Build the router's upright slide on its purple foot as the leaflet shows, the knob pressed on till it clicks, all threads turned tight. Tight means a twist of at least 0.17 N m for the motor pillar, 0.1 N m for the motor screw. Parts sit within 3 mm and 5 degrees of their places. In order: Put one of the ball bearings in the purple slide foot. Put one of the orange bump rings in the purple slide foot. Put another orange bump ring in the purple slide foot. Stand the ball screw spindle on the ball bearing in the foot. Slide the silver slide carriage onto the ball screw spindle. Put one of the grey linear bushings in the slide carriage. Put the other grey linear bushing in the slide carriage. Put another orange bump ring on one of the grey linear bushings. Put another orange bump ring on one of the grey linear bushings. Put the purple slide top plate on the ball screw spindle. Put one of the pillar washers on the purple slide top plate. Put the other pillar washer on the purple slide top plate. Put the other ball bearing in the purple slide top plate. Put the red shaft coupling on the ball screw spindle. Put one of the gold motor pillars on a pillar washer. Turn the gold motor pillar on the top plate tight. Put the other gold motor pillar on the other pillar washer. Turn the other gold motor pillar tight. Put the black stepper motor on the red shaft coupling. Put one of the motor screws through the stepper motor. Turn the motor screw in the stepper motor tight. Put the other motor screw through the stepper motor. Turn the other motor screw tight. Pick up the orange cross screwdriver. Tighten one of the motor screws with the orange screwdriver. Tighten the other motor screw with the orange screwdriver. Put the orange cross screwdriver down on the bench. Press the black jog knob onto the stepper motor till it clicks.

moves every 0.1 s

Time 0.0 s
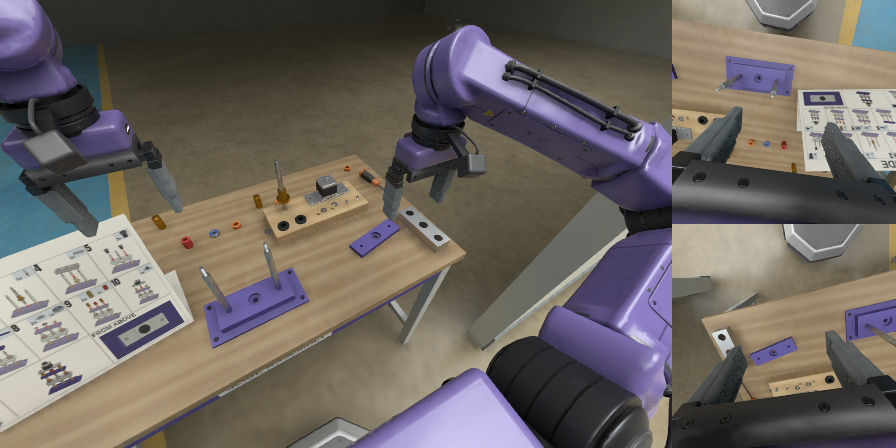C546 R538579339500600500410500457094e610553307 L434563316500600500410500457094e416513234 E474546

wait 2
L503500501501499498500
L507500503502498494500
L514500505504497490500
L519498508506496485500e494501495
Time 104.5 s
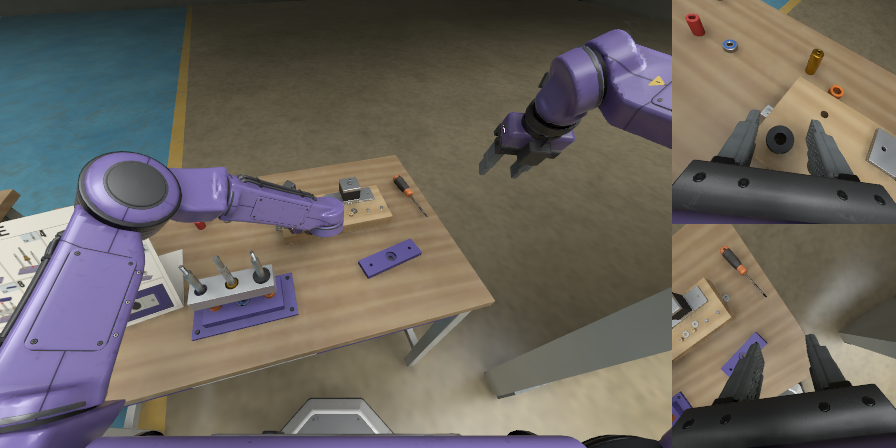C550 R586583358506594534598500483050e621538265 L470640377450565558575500566056e440555308 E500550

L500508500
L500513500
L500515500
L500515500
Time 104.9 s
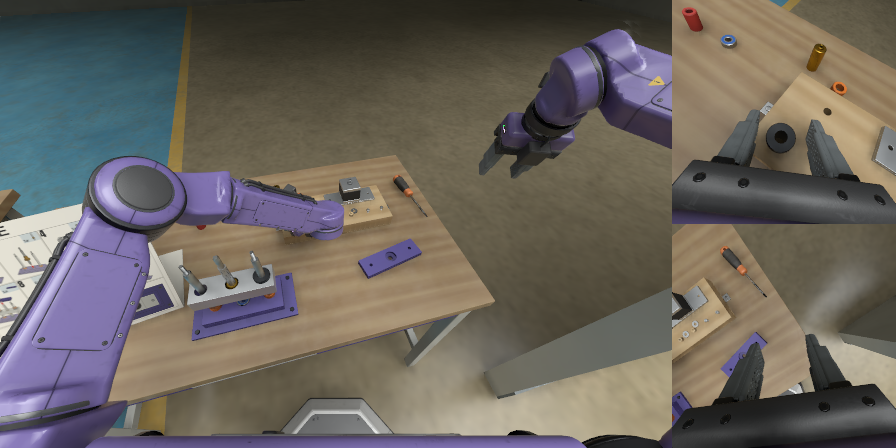C550 R586583358506594534598500483050e621538265 L470642377450564558575500566056e441557309 E500550

L500513500
L500509500501500500500
hold
hold
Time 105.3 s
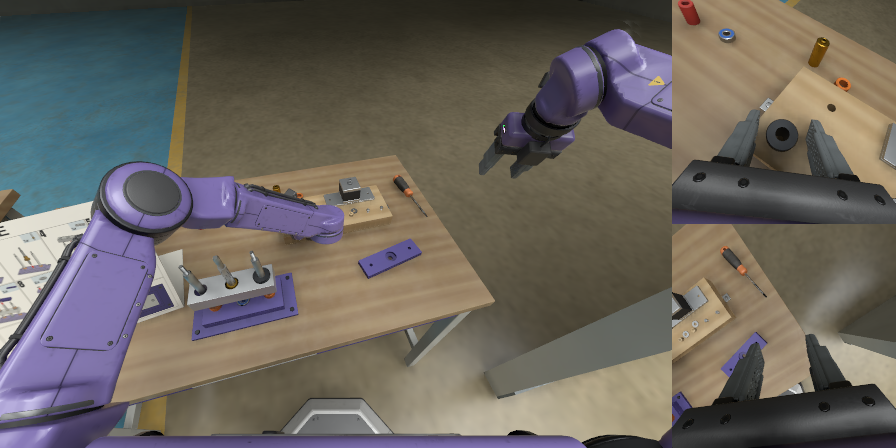C550 R586583358506594534599500483050e621538265 L470646377450564558575500566056e442559309 E500550

L500500500500500500495
L500500500
L500500500500500500495
hold
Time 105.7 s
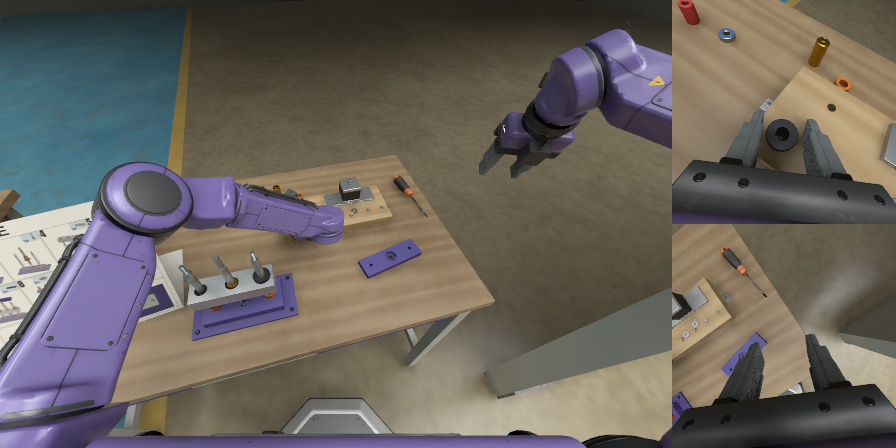C550 R586583358506594534599500483050e621538265 L470646377450564558575500566047e442559309 E500550

L500500500500500500495
hold
L500500500500500500495
hold
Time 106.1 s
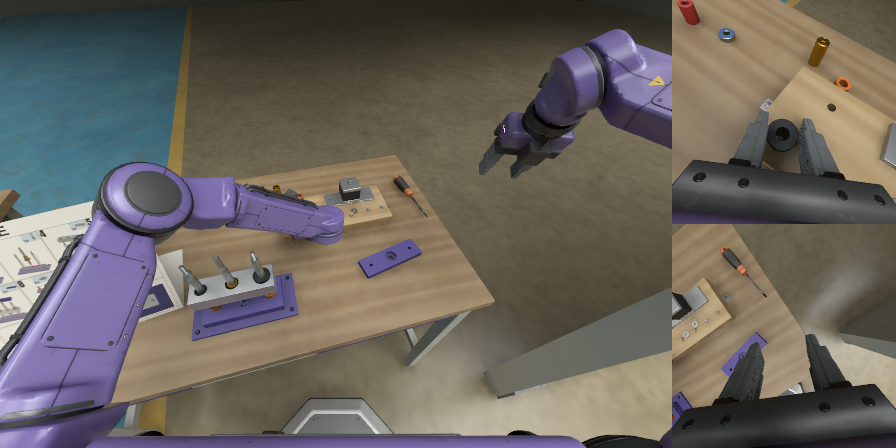C550 R586583358506594534599500483050e621538265 L470646377450564558575500566038e442559309 E500550

L500500500500500500495
hold
L500500500500500500495
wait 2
L500492500
L499485500
L499475500
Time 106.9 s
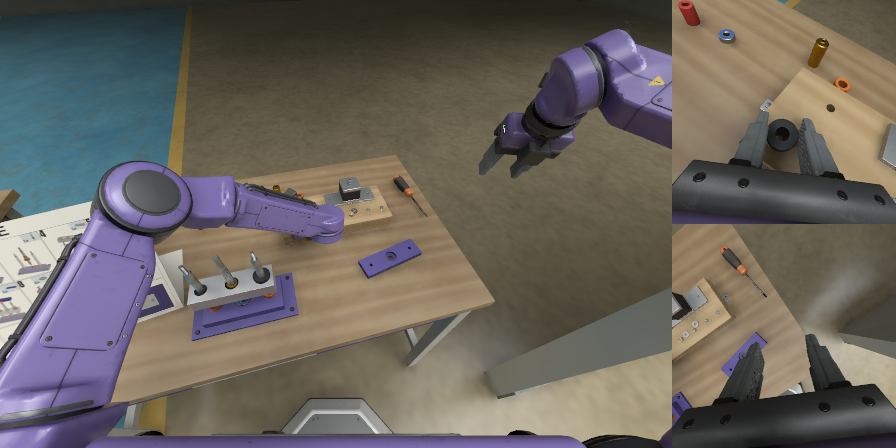C550 R586583358506594534599500483050e621538265 L470645377450564558575500566037e441558309 E500550

L498469498
L492463494
L485459488
L475452482
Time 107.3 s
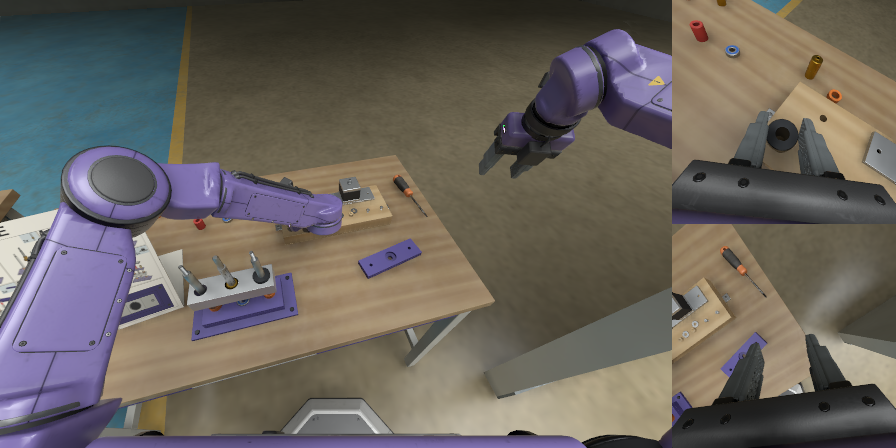C550 R586583358506594534599500483050e621538265 L468635376450564558576499566037e438551307 E500550

L468445477e465454475
L463440474e461452469
L461438473
L461438472
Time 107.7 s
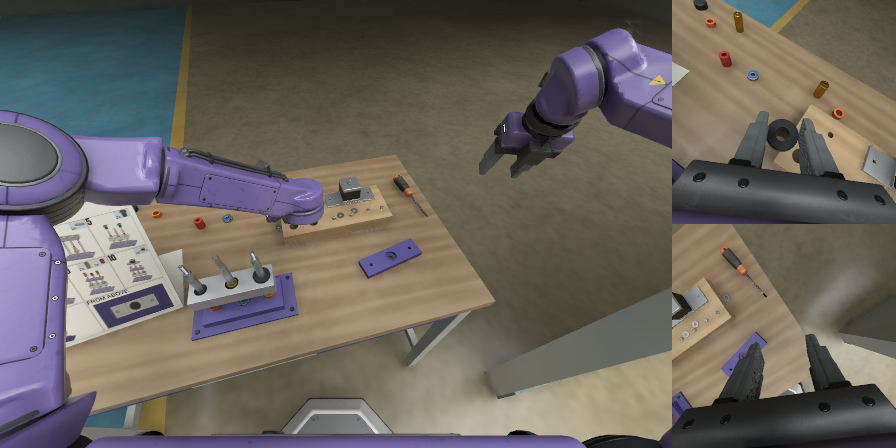C550 R586583358506594534599500483050e621537265 L458618369450564558576499565037e426537299 E500550

L461438472
L463440473
L465444475
L472455479
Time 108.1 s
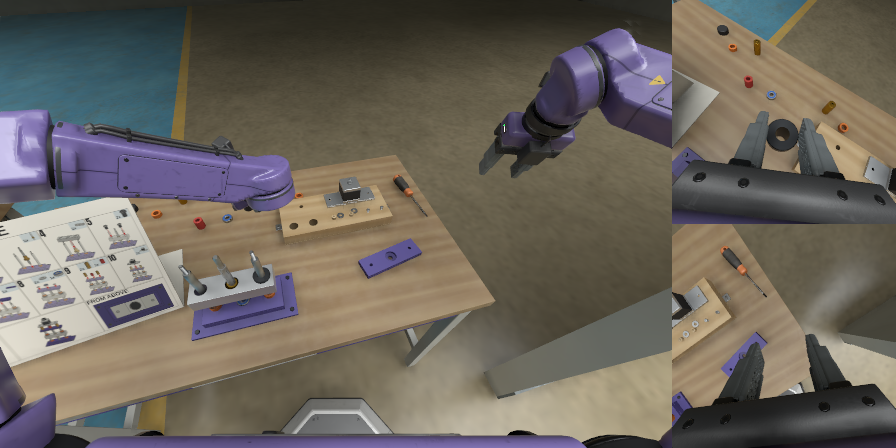C550 R586583358506594534599500483050e621538265 L447600361450564558576499565037e413527286 E500550

L479466484
L487480490
hold
hold
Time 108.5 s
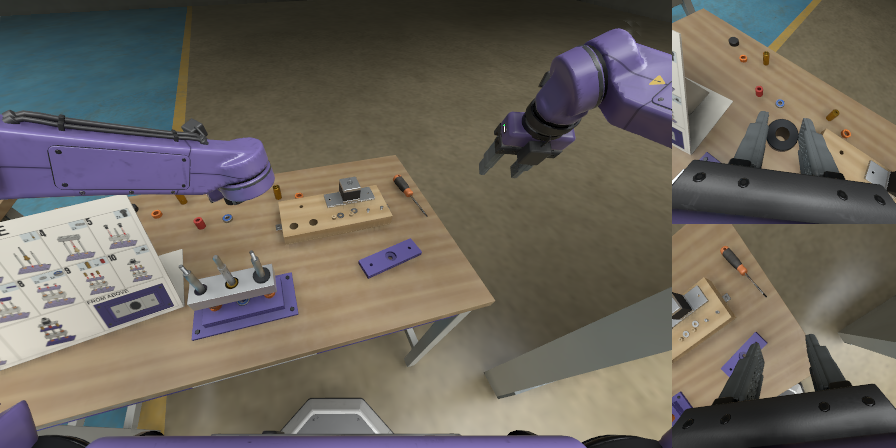C550 R586583358506594534599500483050e621538265 L442592357450564558575500566037e408524279 E500550

hold
hold
B500500501
B500500509
B500500524
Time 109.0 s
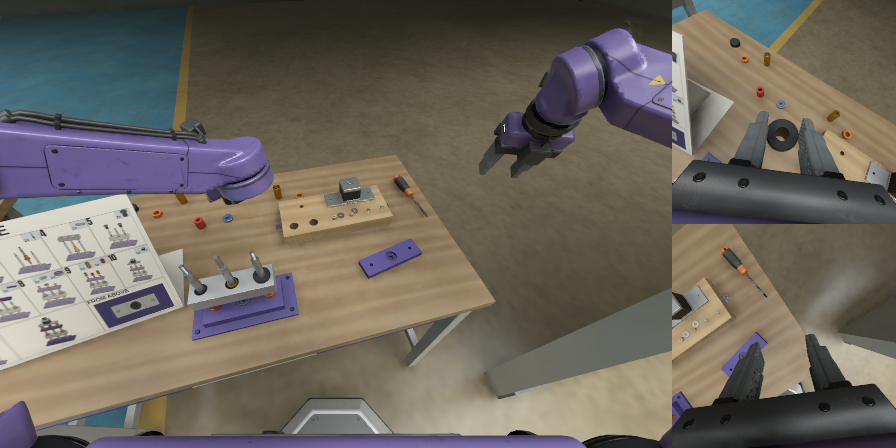C550 R586583358506594534598500483050e621538265 L442591357450564558575500566037e408524278 E500550

R499500500 L499500500 B500500542
R497499501 L497500500 B500500557
R496499501 B500500567
L497500499 B500500573
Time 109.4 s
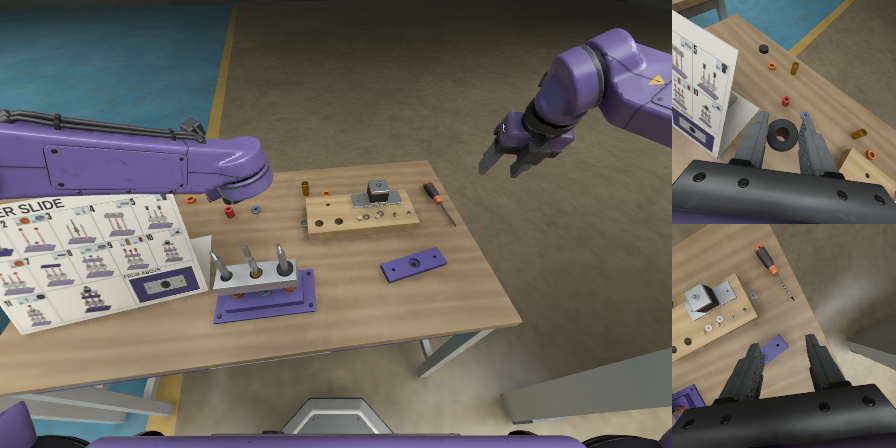C550 R586583358506594534599500483050e621537265 L441591357450564558575500566037e407524278 E500550

B500500574
B500500569
B500500559
B500500545
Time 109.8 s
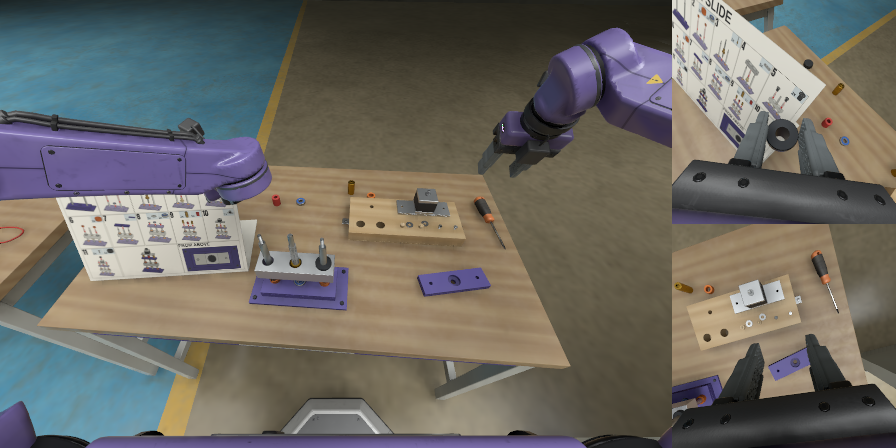C550 R585583358506594534599500483050e620537267 L441591357450564558575500566037e406524276 E500550

L502499500 B500500529
R502500499 B502500514
B509500513
B521500526
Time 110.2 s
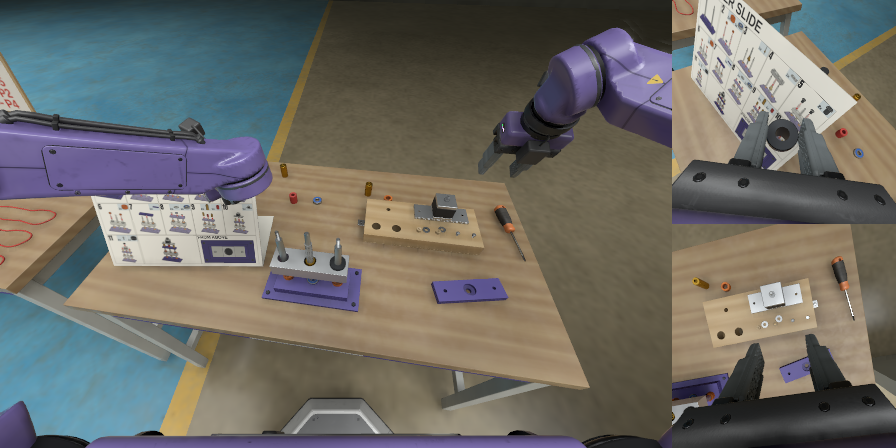C550 R585583358506594534598500483050e621537266 L441591357450564558575500566037e407524279 E500550

B534501545
B546502561
R496502505 L496503504 B553503571
B557504575
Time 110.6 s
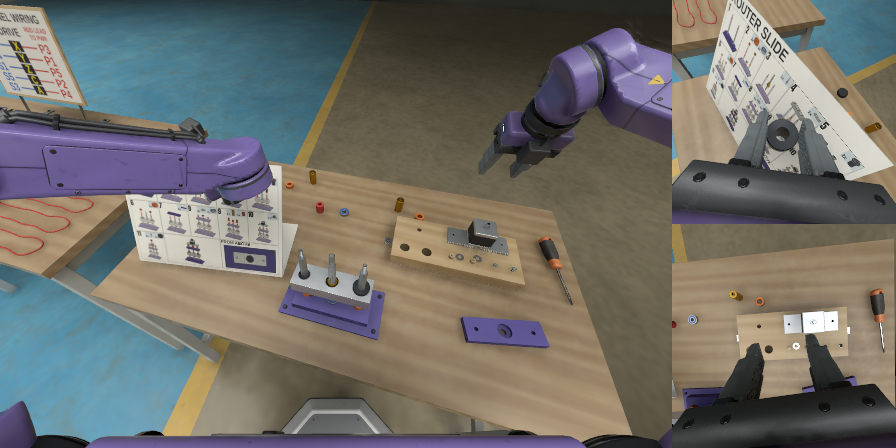C550 R585583358506594534599500483050e621537265 L441591357450564558575500566037e407524278 E500550

B555504573
B551503566
B542502554
B531502540
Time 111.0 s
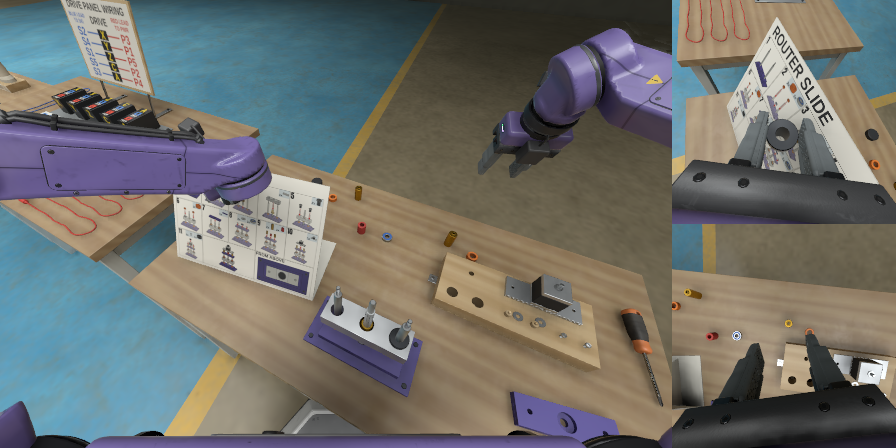C550 R585583358506594533599500483050e621537264 L441592357450564558575500566037e407524277 E500550

R502499497 L502498498 B517501523
hold
R503498494 L503497496
hold
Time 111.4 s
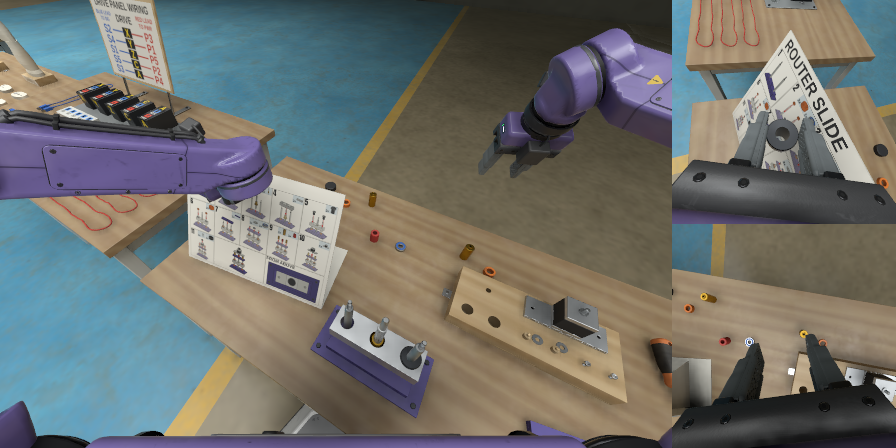C550 R586583358506594533598500483050e621537264 L442592357450564558575500566037e408524278 E500550

hold
hold
hold
hold
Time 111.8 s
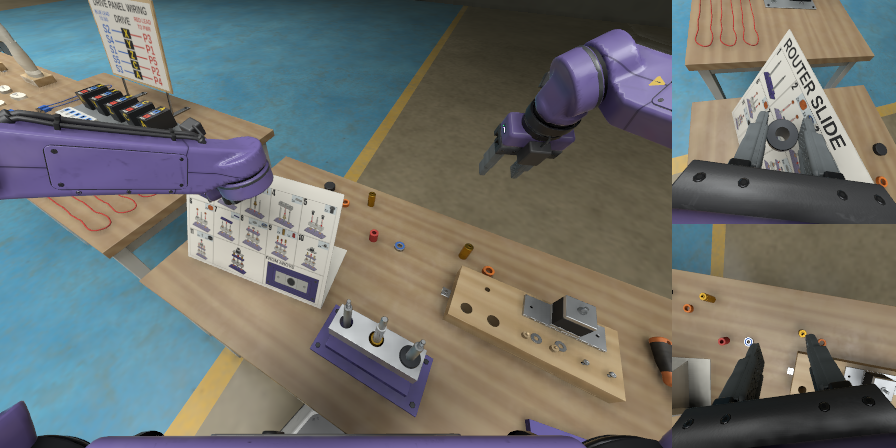C550 R586583357506594534598500483050e621538264 L442591357450564558575500566037e408524278 E500550

hold
hold
R500500501
hold
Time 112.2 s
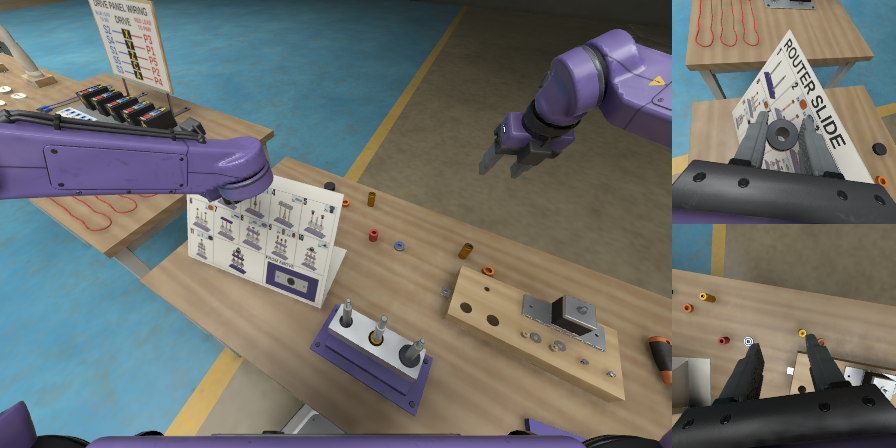C550 R586583358506594534599500483050e621538265 L442591357450564558575500566037e408524278 E500550

hold
hold
L505497497500506500500
L510496495500513500500
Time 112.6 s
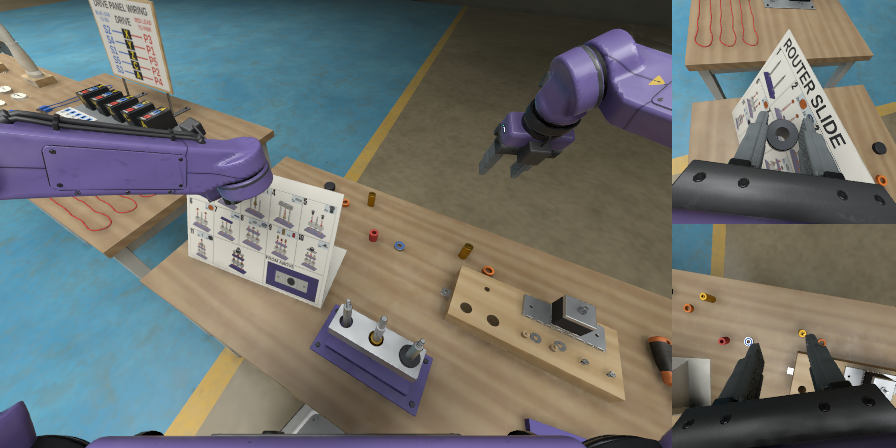C550 R586583358506594534599500483050e621538265 L442591357451564559577500564037e407524278 E500550

L515493492500520500500
L518492489500523500500
L520491488500525500500
L522491487500526500500
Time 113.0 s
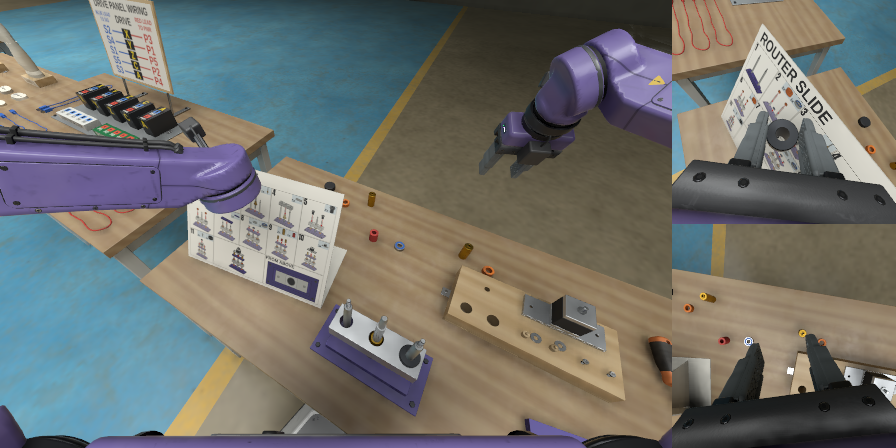C550 R586583358506594534599500483050e621538265 L447589354466564569589500545037e401525274 E500550

L522491488500527500500
L522491487500527500500
L522491487500527500500
L522491486500527500500
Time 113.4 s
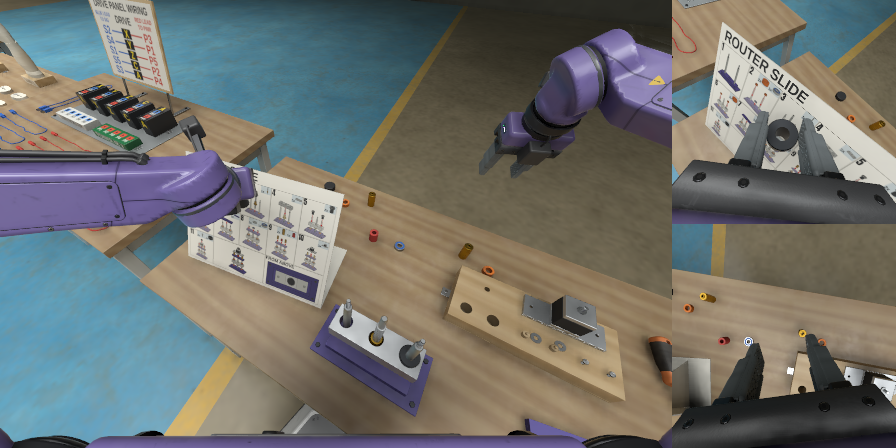C550 R586583358506594534599500483050e621538265 L454586350486564575598500518037e393528268 E500550

L522491486500527500500
L522490486500527500500
L522490485500527499500
L522490485501527499500e475531489
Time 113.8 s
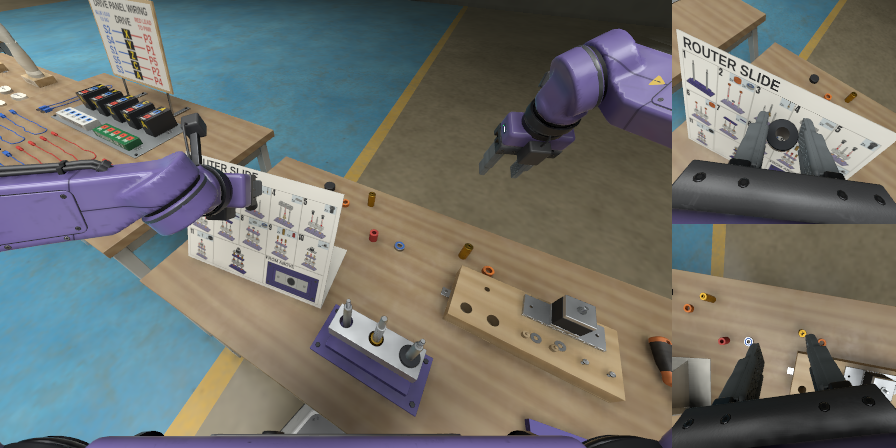C550 R586583358506594534599500483050e621538265 L461584346507564576600500491037e386534263 E500550

L522491485501527499500
L521491485500527500500
L521492484500527500500
L521492484500527500500
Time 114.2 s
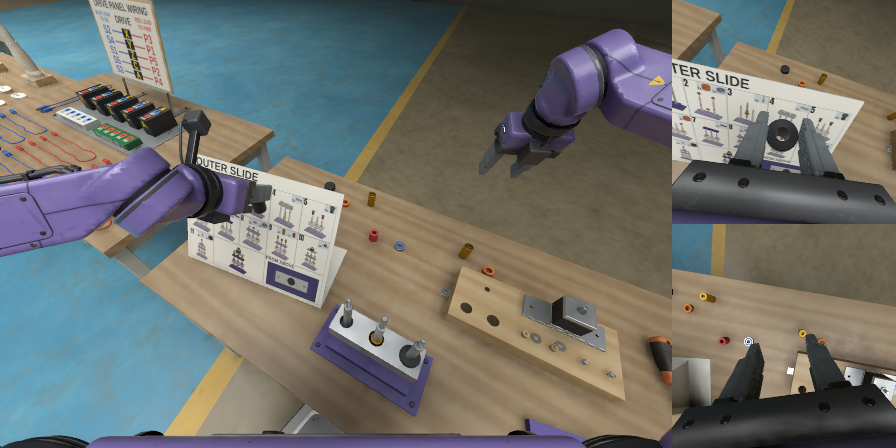C550 R586583358506594534599500483050e621538265 L466581342525564572594500467037e380542260 E500550

L522493483500527500500
L521493483500527500500
L521495483500527500500
L521495483500527499500
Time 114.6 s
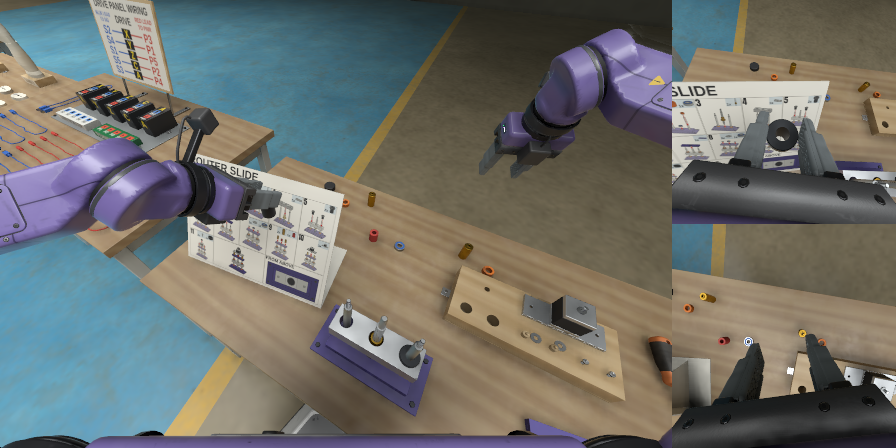C550 R586583358506594534599500483050e621538265 L473579336546564561579501439037e377547258 E500550

L521496482500527499500
L520496482500527499500
L520497482500527499500
L520498481500527500500
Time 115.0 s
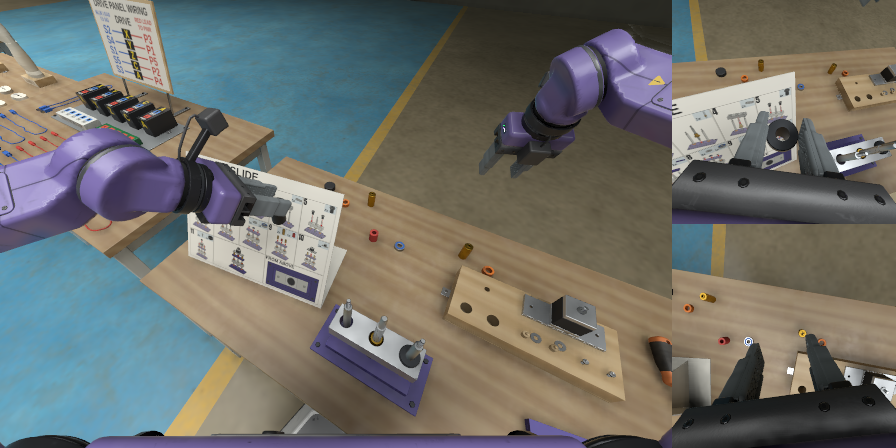C550 R586583358506594534599500483050e621538265 L479578331560564548563500422037e376550259 E500550

L520499481500527500500
L520500481500527500500
L519501480500527500500
L519502480500527499500
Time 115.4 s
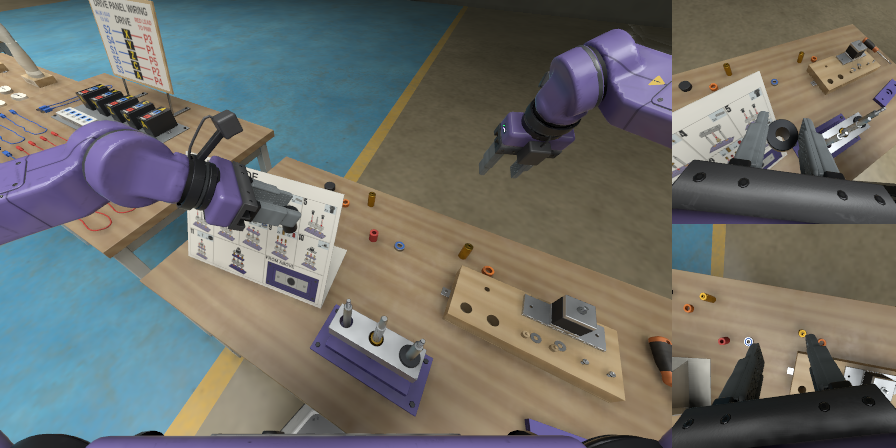C550 R586583358506594534598500483050e621538265 L485578325571564527536500407037e377550262 E500550

L518503480500527499500
L518503480500527499500
L518504480500527500500
L517504480500527500500
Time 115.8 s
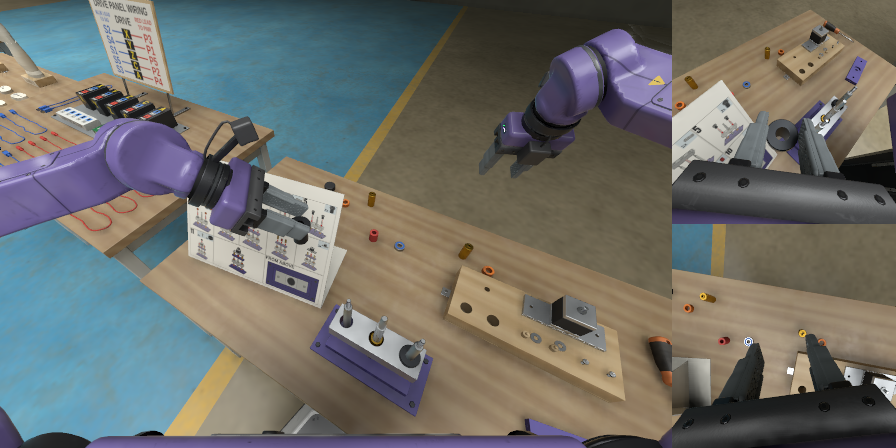C550 R586583358506594534598500483050e621538265 L491580319576564507508500400037e379550267 E500550

L517506480500527500500
L516506480500527500500
L516507480500527500500
L516507480500527500500
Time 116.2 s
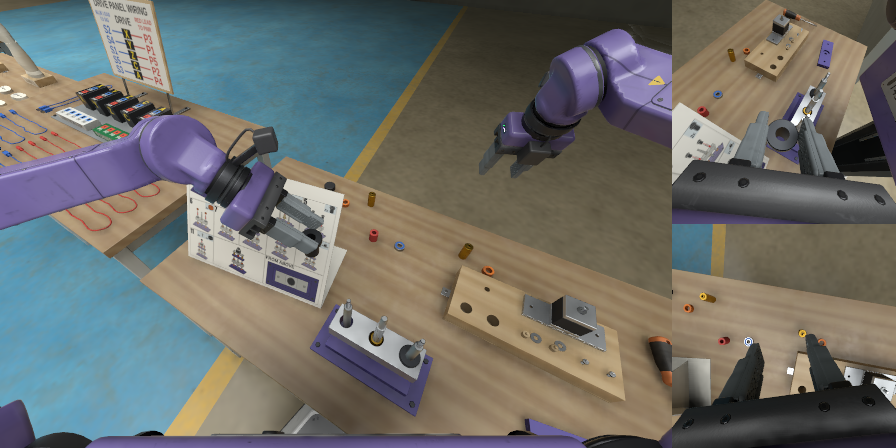C550 R586583358506594534598500483050e621538265 L496581313575565485481500402037e383550275 E500550

L516507480500527500500
L515507481499527499500
L515507481499527499500
L514508481499527500500
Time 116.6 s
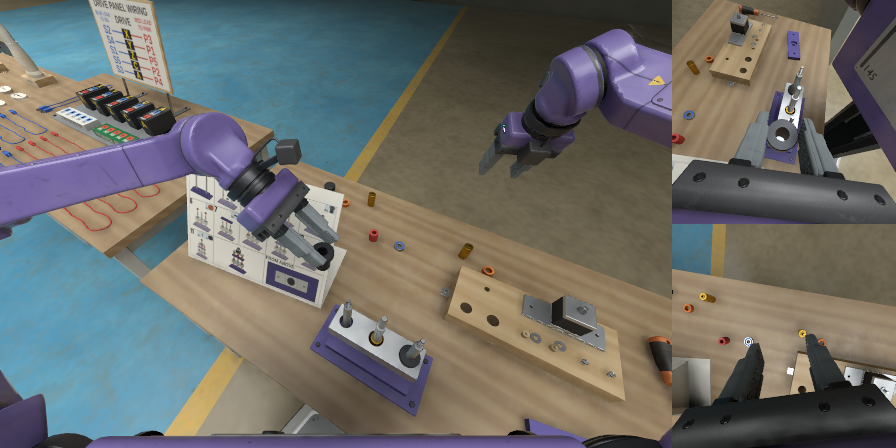C550 R586583358506594534598500483050e621538265 L500584307568564465454500411037e389550283 E500550

L514508481500527500500
L514508481500527500500
L514508481500526500500
L513509481500526500500
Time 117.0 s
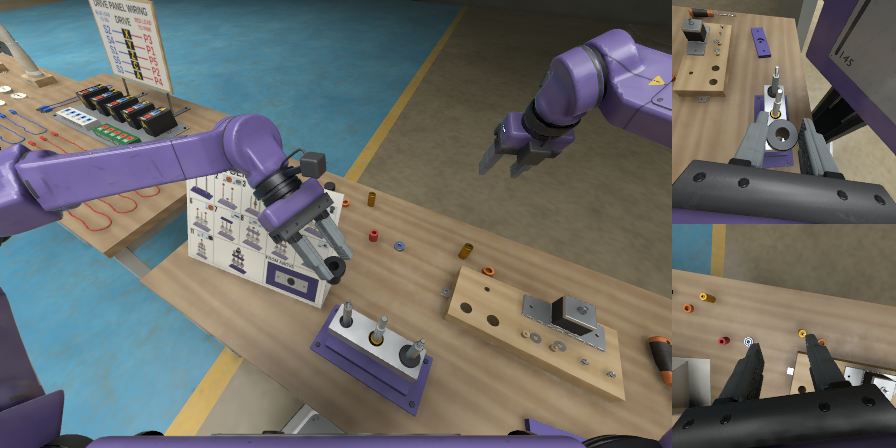C550 R586583358506594534598500483050e621538265 L504586302556564447431500427037e398550291 E500550

L513510481500526500500
L512511482500526500500
L511512484500524500500
L509512487500520500500e529499515
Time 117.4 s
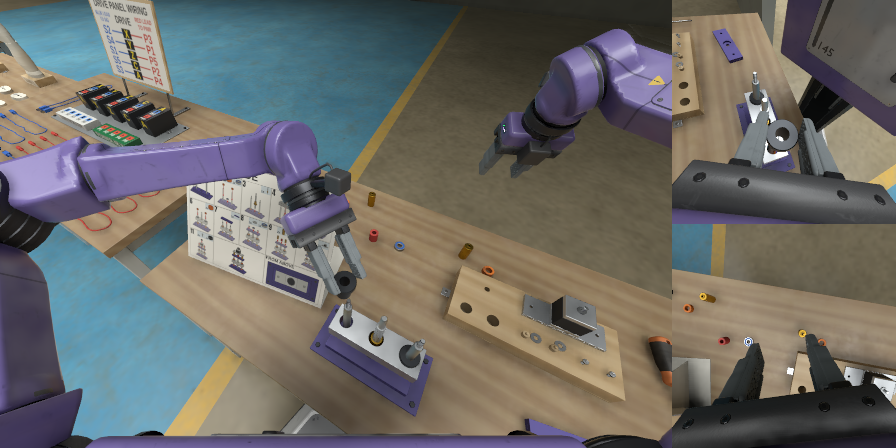C550 R586583358506594534598500483050e621537265 L508590297540564435415500448037e408550298 E500550

L506509491500514499500
hold
L501502498
L500501499500501500500
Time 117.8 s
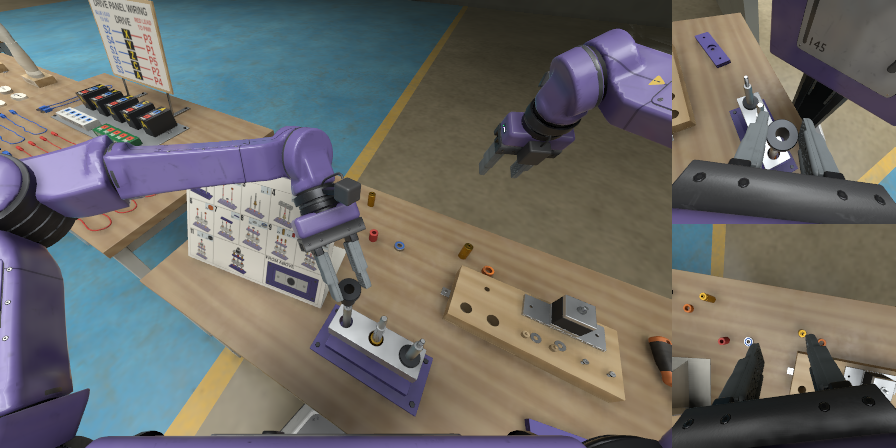C550 R586583358506594534599500483050e621537265 L509591295534564431410501456037e413550300 E500550

L500500500
hold
L500501500
L500507501
L500514502499500499500
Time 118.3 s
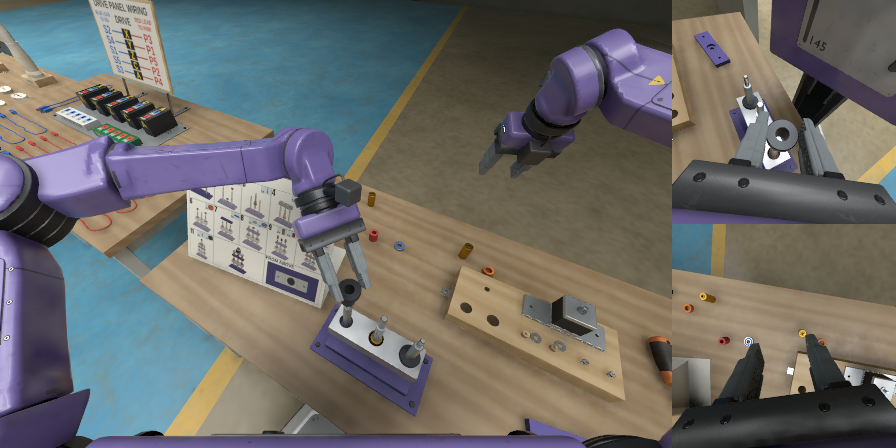C550 R586583358506594534599500483050e621537265 L509592295534564431410500456037e413550301 E500550

L500520502
L500522502
L500519501
L500516500
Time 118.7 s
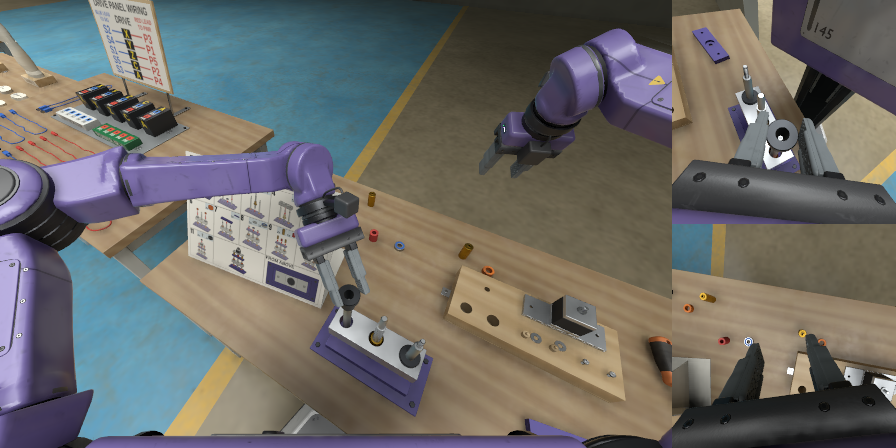C550 R586583358506594534599500483050e621538265 L509598296534563431410501456037e413553302 E500550

L500514500
L500515500
L500524500
L500533500
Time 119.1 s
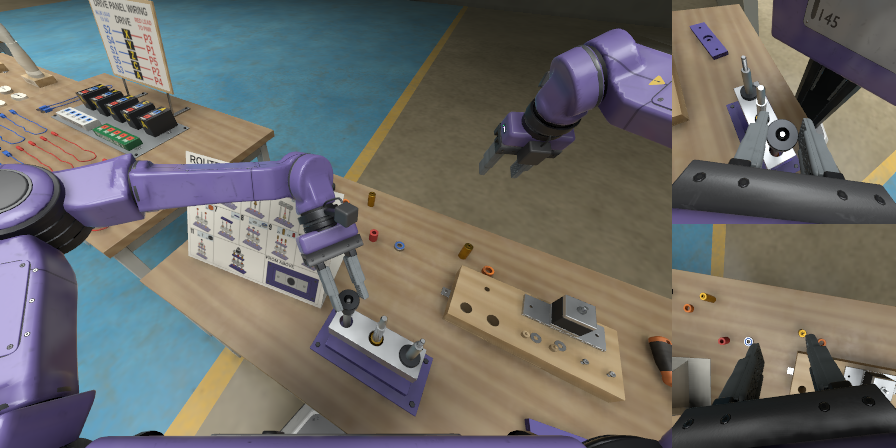C550 R586583358506594534599500483050e621538265 L509604296534563431410500456037e414555303 E500550

L500539500500500500504
L500539500
L499532500
L499523500
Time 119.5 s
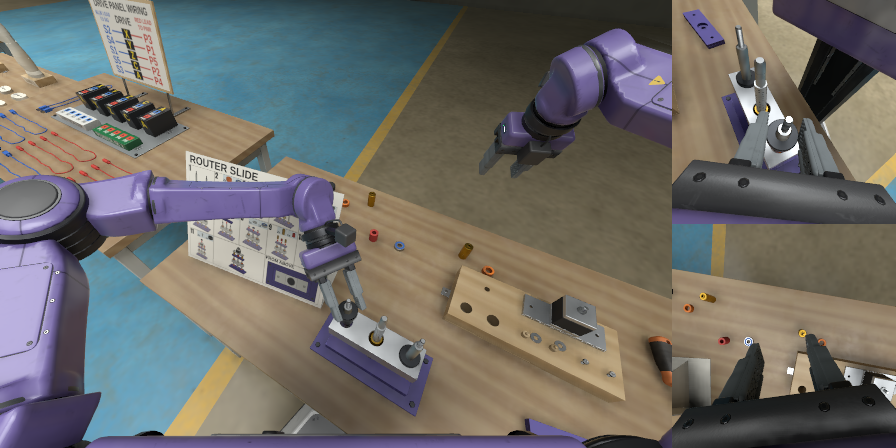C550 R586583358506594534599500483050e621538265 L509615296534563430410500456037e414560304 E500550

L500515500e501503501
L500511500
hold
hold
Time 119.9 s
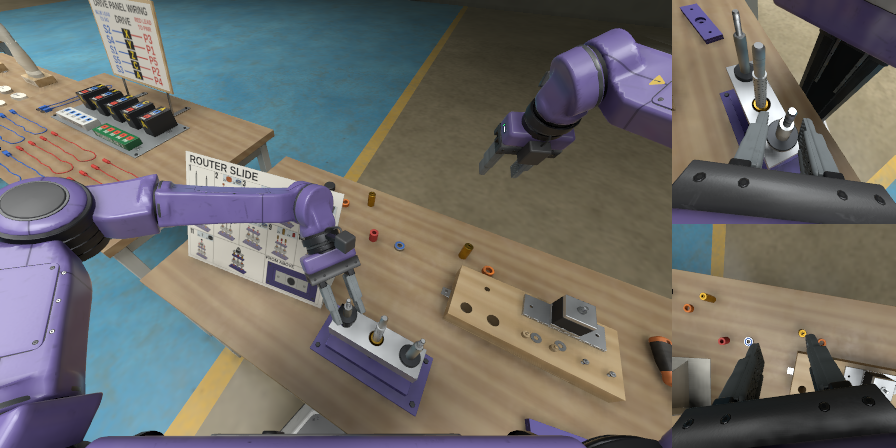C550 R586583358506594534599500483050e621537265 L509618295534563431410500456037e415561305 E500550

hold
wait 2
L500505500
L499509500
L499515500
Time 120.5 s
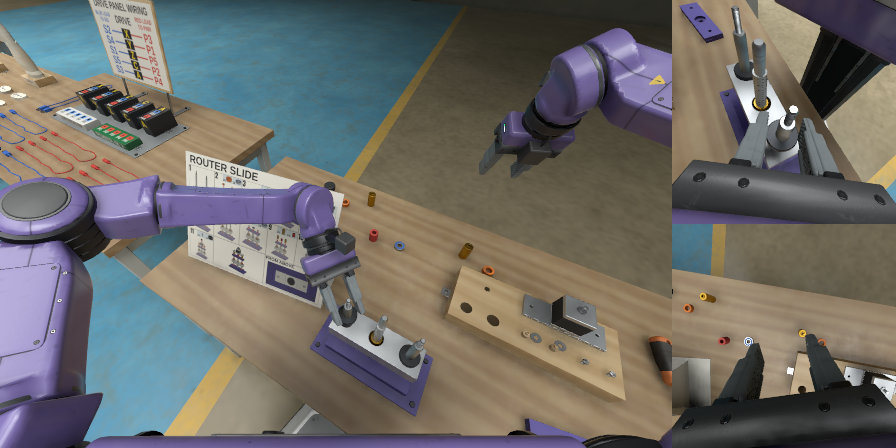C550 R586583358506594534599500483050e621537265 L509619296534563431410501456037e415562305 E500550

L500518500
L500517500
L500514500
hold
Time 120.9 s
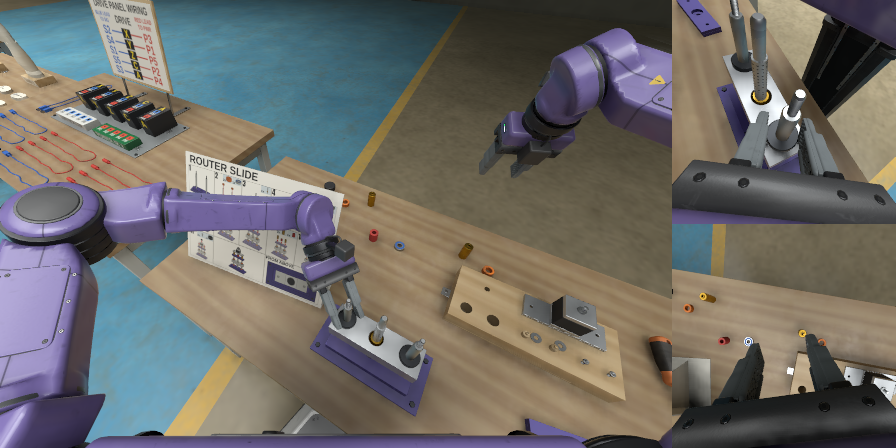C550 R586583358506594534599500483050e621537265 L509624295534563430410500456037e416564305 E500550

hold
hold
hold
R503506502501496500497 L500501500500500500514
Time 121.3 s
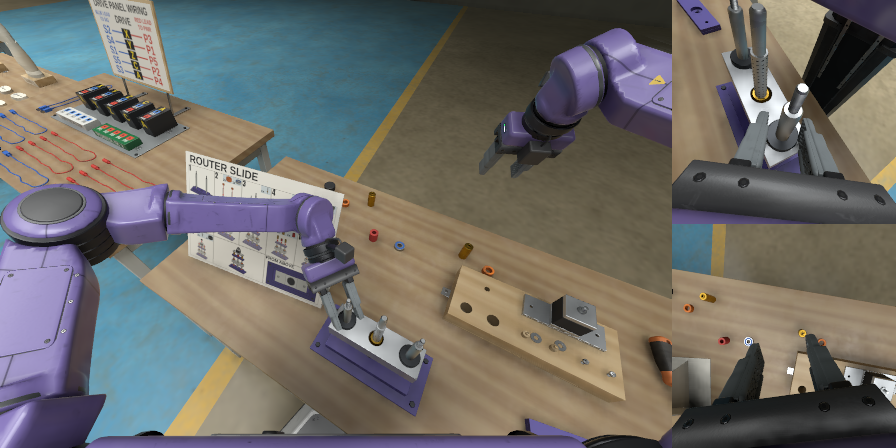C550 R586583358506594534599500483050e621537265 L509625296534563431410500456037e416565305 E500550

R506512504503491501500 L499500501
R511521507505484501500 L497495506
R514527509507480502500 L494490512500499500500
R516531510507477502500 L489484518501495501500
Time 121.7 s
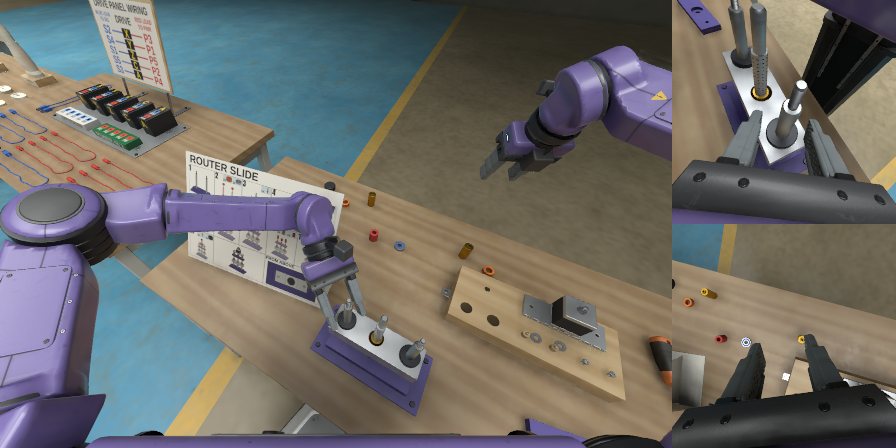C550 R588588359501593538600501495047e625542263 L509625297534563431410501456051e415564305 E500550

R517533511508476502500 L484482522501489502500
R516533511508475502500 L479482523501483503500
R516533510508475502500 L477484522502478504500
R516532509508476502500 L476486520502475505500
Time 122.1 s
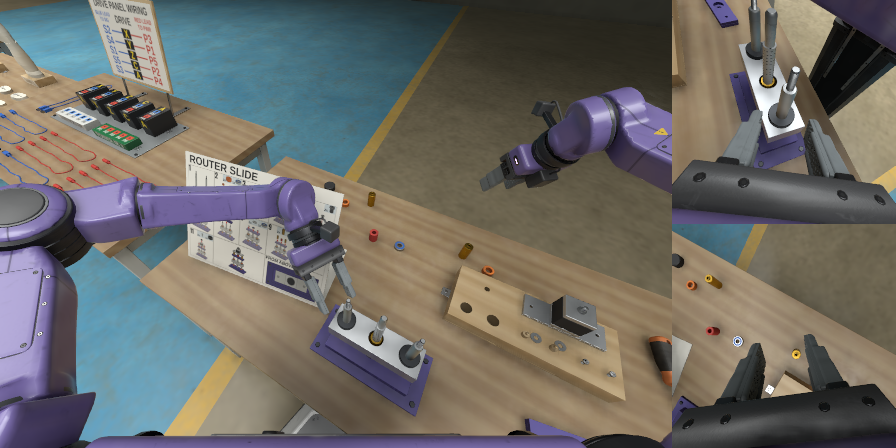C550 R593598363488589543598503521047e629551261 L503619303542565437417499444051e408562301 E500550

R516532507508476502500 L476487520502474505500
R515532504508476503500 L475487519502473505500e463488471
R514533501508475503500 L475487520502473505500
R513532498507475504500 L475487520502473505500
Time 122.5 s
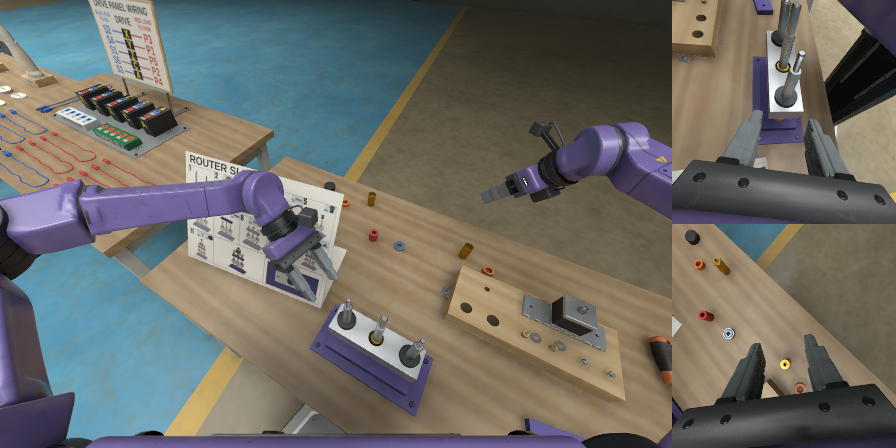C550 R598608364475586545589503545047e632559258 L496616309554569452436497423051e397558293 E500550

R512532495507475504500 L475487520502474505500
R511531492507476505500 L474488520502474505500
R510532489506476505500 L474488521502474505500
R509531485506475506500 L473488521502473505500
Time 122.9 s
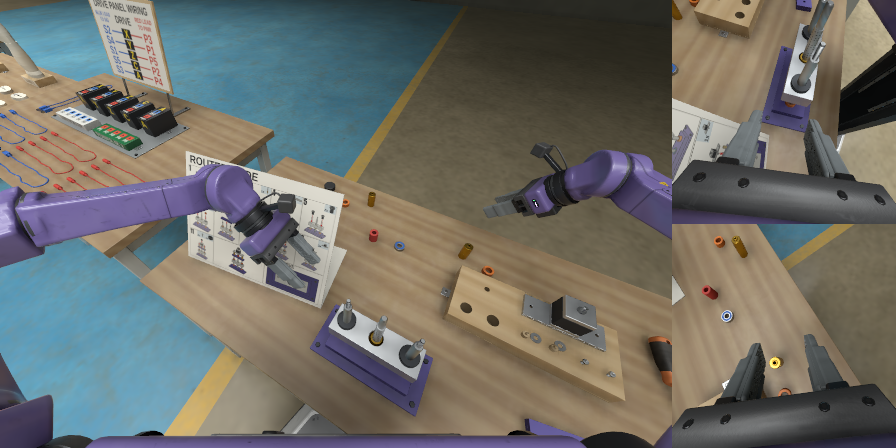C550 R601617363460581543575503566047e634565256 L488612316561573469459496409051e388556284 E500550

R508531482505475506500 L473487521502473505500
R507531479505475507500 L473487521502473505500
R506530476505475507500 L473487521502473505500
R505530474504475507500 L472488520501474506500
